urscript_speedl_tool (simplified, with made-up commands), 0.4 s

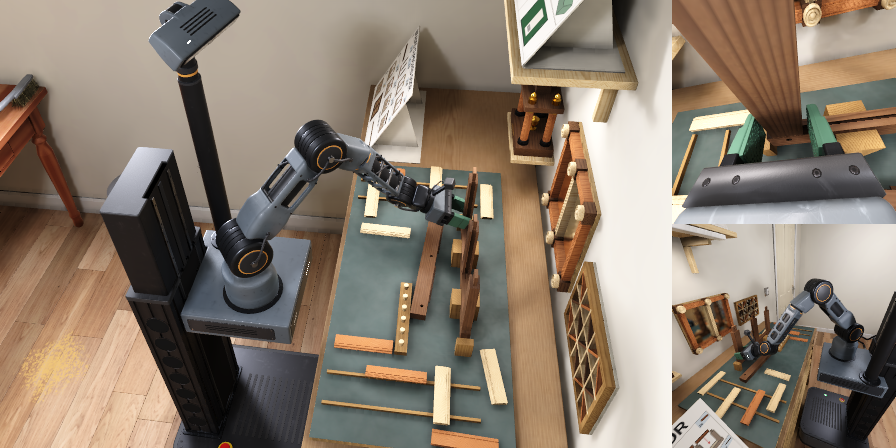R 313 1211 1200, 92 38 -13, -14 0 -99, 53. Base. Camera 1322, -2 72 70, 100 3 0

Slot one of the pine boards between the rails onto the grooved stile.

speedl(in_tool([0.004, 0.001, -0.016, 0.00, 0.00, 0.00]), a=5)
rq_move(112)
set_base([0.000, 0.000, 0.000])
